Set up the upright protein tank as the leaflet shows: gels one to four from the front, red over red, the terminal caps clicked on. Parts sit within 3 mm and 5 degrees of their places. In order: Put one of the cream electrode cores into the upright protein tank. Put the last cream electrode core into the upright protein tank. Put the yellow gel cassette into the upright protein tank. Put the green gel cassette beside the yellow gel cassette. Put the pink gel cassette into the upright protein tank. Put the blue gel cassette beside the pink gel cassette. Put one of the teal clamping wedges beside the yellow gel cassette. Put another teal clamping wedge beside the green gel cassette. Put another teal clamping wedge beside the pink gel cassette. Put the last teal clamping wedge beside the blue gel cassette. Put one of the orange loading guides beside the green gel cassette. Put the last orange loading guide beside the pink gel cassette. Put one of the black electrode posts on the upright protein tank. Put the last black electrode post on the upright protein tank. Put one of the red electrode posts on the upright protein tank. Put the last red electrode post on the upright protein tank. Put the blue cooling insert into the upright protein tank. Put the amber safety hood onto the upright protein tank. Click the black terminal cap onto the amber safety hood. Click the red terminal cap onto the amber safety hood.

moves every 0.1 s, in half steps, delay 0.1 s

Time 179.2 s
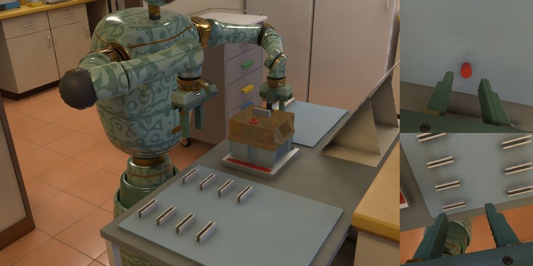C525 R491627520500600499442499419051e429578484 L564665622500600499581499441035e563602695

hold
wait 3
L498498499
hold
hold
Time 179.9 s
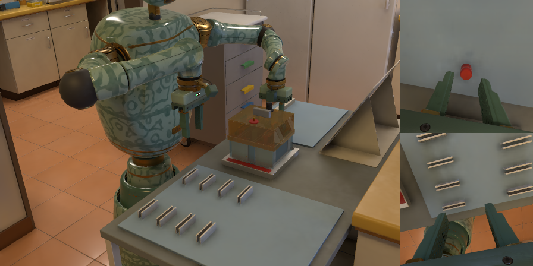C525 R491627520500600499442499419051e429578484 L563665622500600499581499441035e563603695

hold
L500518500
L500536500502498501500
L499544502
L499540502
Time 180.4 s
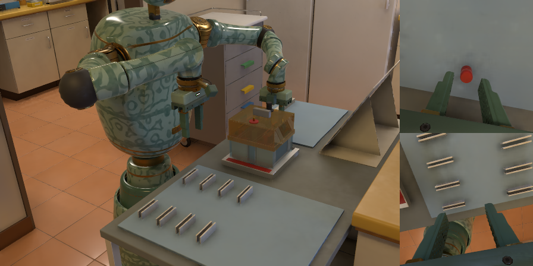C525 R491627520500600499442499419051e429578483 L564669622500600499581500442035e563604694

L498524499
L498508499
hold
hold
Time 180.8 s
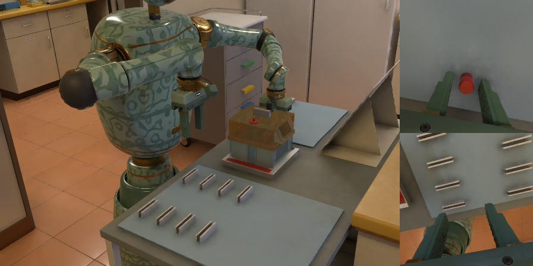C525 R491627520500600499442499419051e429578483 L563674622500600500582500442035e562607693

L499498502500500500465
hold
L500500500
L500500500
L500496500
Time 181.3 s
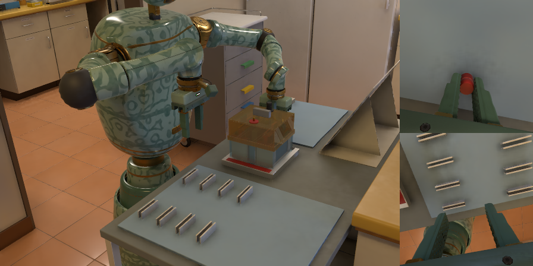C525 R491627520500600499442499419051e429578483 L564674622500600500582500442017e562607693

L500474500
L500448500
L500424500
L498410499
